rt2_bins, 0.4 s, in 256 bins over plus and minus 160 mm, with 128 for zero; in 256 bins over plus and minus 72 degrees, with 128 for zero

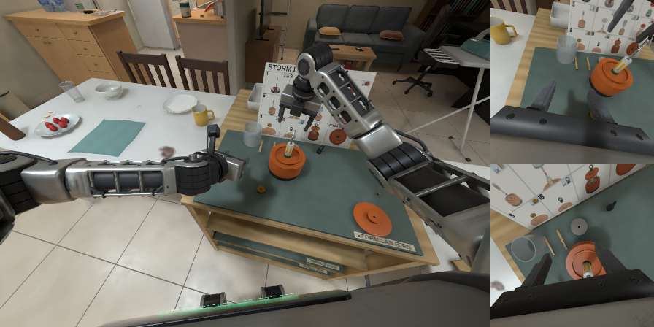R 557 -222 979, 21 -6 -98, -55 -84 -6, 82. L 450 -16 946, 70 -42 -57, -51 -86 0, 60. Base. Head -6 51. Camera 116 -8 1327, 63 -7 -78, -11 -99 0

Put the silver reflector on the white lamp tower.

0 140 111 90 131 137 122 64 165 114 126 127 127 126 116 128 128 128 128 128
